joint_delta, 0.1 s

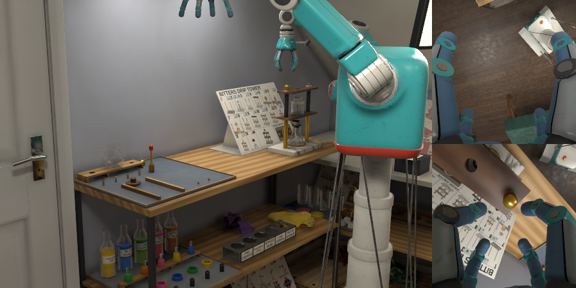R joints 73 99 -58 88 -76 103 128, 387 -561 1232, -1 -1 -100, 50 87 -1, 58, tips 0 -35 123, 35 0 124, 0 35 123, -35 0 123. L joints 138 33 -139 27 -23 115 -79, 502 239 1467, 0 0 -100, 0 -100 0, 126, tips 0 73 123, 73 0 123, 0 -73 123, -73 0 123. Torso joints 560. Base. Camera 18 1855 1493, 26 -94 -24, -96 -27 0

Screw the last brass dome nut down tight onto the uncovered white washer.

R501497500498499501497501t500500500i500500500m500500500r500500500 L502503500505499498500500m500500500 B511498541
